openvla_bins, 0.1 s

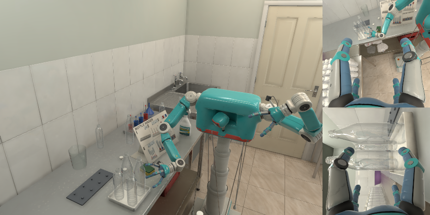R -67 423 1398, -87 19 -45, 34 89 -29, 123, tips 0 -68 123, 69 0 123, 0 68 123, -68 0 123. L 489 82 1133, -70 50 51, 5 -68 73, 126, tips 0 73 123, 73 0 123, 0 -73 123, -73 0 123. Base. Camera 1041, 1 -92 -39

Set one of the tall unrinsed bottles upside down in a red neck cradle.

121 129 124 128 128 128 250 128 128 128 128 128 128 128 128 128 128 128 128 128 128 128 128 128 128 255 128 128 128 128 128 128 128 128 128 128 128 128 128 128 128
